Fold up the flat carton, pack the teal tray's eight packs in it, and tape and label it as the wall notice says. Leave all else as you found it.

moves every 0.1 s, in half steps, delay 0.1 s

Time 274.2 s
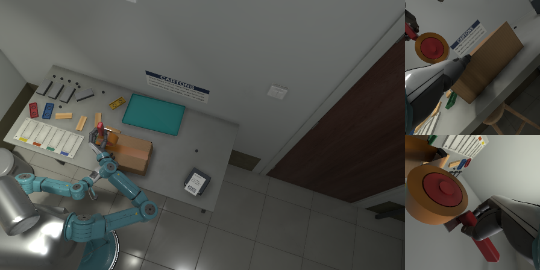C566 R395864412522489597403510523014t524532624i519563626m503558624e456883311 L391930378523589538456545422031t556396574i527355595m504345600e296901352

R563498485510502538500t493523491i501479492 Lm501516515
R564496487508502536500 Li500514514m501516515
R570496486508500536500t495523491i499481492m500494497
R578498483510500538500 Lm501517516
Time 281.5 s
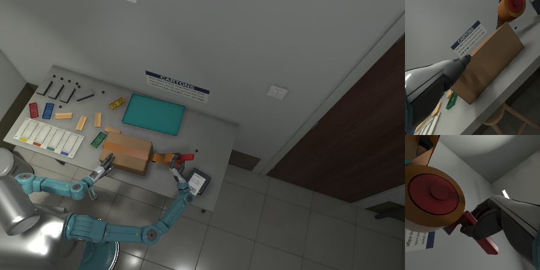C566 R497886386532490594419445521015t523530624i522561625m504560624e459883285 L391929378523589539456545422029t556396574i527357597m504347602e296901352

R485462505486498467500t500528489i498485494m500493497 L498492509e508482515
R485462505486496467500 L497460503489498509500m501517515e513478519
R485460505486496467500t498528489i499484494 L491432498491500508500i499509508m500512511e510464532
R483460504487498466500 L466428503490508505500i499499499m499510508e477460546
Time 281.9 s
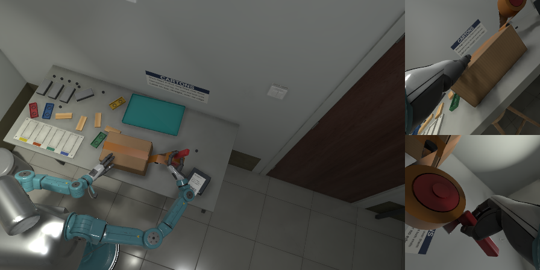C566 R493877388527493596407473524014t523531624i520562625m503559624e465869279 L390921379520591536455541421016t556396574i526368608m505363617e297897356

R482458503487498466500t497527489 L436440513493516505500i500490491m499493494e435474545
R480460504487498466500 L414464524493520505500i500488489m499487489e402484537
R482460506487498466500t496527489 L406480530493522505500m500486488e386482531
R485458505486498467500 L405486534495524503500i500497496m500491491e376472525
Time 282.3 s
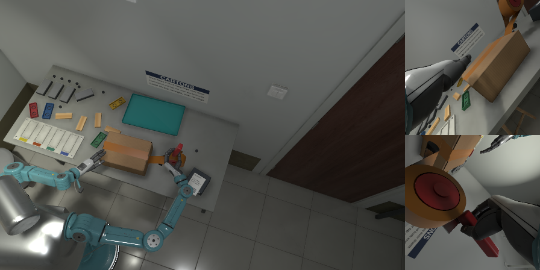C566 R490870389525495597403496524014t523531624i521562625m503560624e466863276 L376912382521593530445537425025t556396574i526358599m504355610e285893363

R485458503486496467500t494526490m501494498 L405486534496526505500m500494494
R483458504487496466500 L403484536496526505500m500496496
R486462504489498467500t493526490 L410488534493522505500
R492474503491500479500 L444492523495514503500
